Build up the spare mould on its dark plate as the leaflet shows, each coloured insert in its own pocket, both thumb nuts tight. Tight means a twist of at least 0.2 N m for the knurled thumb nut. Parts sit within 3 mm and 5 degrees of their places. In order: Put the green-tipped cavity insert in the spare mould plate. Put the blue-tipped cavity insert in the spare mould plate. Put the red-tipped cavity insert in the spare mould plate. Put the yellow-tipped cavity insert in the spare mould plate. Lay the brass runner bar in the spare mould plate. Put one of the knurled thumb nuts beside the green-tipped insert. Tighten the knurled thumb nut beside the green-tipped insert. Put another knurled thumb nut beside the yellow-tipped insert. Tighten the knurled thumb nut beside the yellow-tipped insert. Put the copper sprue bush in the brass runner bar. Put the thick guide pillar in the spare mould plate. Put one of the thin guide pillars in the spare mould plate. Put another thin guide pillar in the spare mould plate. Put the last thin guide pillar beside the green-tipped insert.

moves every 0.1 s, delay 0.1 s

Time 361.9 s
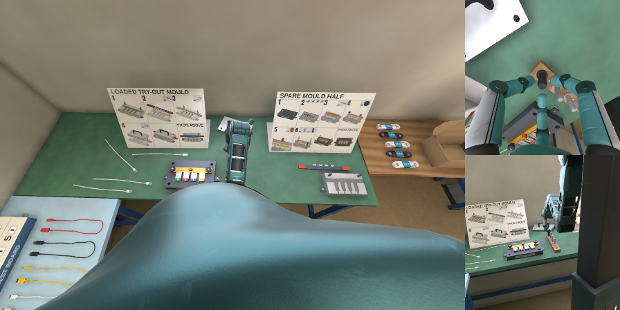C563 R504688356500600499519499402032t500476653i521512652m479512652e501641274

R500510499t500503499i498499500m502499500
R500506500t500509499i493496500m507496500
Rt500512500i490494500m510494500
Rt500502500i497498499m503499499
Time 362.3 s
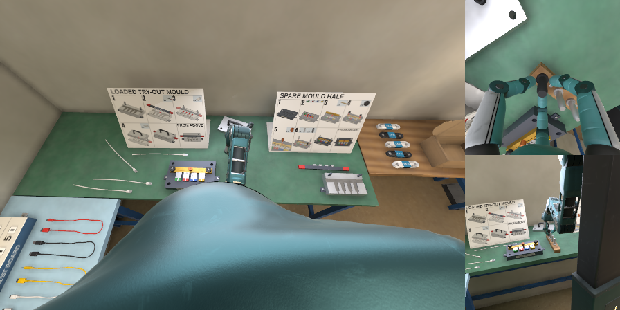C563 R504692356500600500519500402022t500482652i517510653m483510652e501641274

R500500500t500509495i488493493m512493493
Rt500515491i479488486m520489487
Rt500516491i479488486m520488487
Rt500514492i480489487
